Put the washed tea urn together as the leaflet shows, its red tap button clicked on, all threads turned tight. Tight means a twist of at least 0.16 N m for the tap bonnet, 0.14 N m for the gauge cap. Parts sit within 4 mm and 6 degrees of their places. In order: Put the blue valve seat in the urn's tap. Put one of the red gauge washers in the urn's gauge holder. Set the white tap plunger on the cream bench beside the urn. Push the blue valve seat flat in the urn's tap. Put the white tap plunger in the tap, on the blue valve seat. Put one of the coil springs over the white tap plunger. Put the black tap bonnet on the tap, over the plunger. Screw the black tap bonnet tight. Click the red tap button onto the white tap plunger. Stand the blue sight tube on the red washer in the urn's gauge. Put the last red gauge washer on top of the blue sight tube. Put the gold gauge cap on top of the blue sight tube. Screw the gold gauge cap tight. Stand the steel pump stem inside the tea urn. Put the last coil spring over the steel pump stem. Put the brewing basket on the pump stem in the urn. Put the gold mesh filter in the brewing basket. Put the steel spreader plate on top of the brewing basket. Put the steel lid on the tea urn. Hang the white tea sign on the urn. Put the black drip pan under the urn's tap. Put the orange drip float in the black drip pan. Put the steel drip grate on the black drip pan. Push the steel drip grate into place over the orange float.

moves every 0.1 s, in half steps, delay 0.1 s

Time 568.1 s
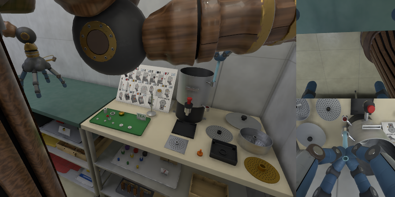C528 R583535418501600506463494593005t500487678i512500679m500512679r488500678e597487313 L349590451500600501594500533195t500610679i610500679m500390679r390500679e272477395

R506544516489500504500e499492532
R503560503495500502500e504520517
R502570496e507538505
R500568496e506540501
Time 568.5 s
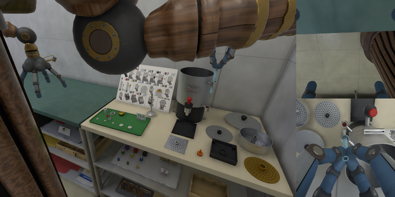C528 R584548420498600500463499593005t500487678i512500679m500512679r488500678e597490316 L349590451500600501594500533195t500610679i610500679m500390679r390500679e272477395

R499560497e504532500
R499548497t500518488i474503482m497475483r524496484
R498534499
R499516497501500498500
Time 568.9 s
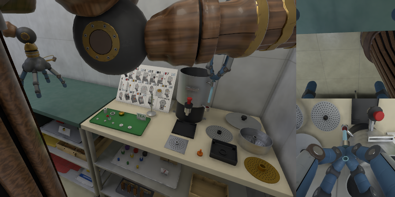C528 R584559420498600501463499593005t500488678i512500678m499512679r488500678e598496316 L349590451500600501594500533195t500610679i610500679m500390679r390500679e272477395

hold
R499498497
hold
Rt500514492i481502488m498481488r518497489
